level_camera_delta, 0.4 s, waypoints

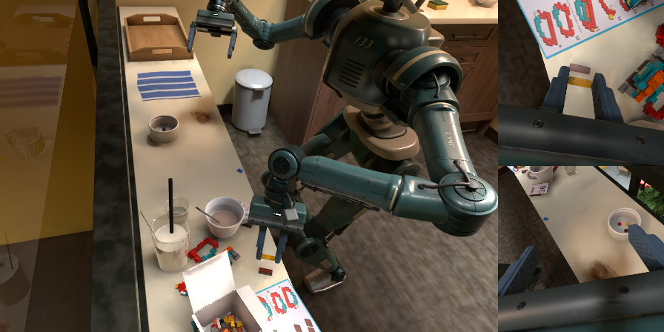R -72 435 980, -10 56 -82, -99 1 12, 110. L 106 616 408, -6 91 -41, -99 1 16, 29. Camera 666, 7 67 74, 99 -10 0

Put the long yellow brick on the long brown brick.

R500500500 L498512489500500500497
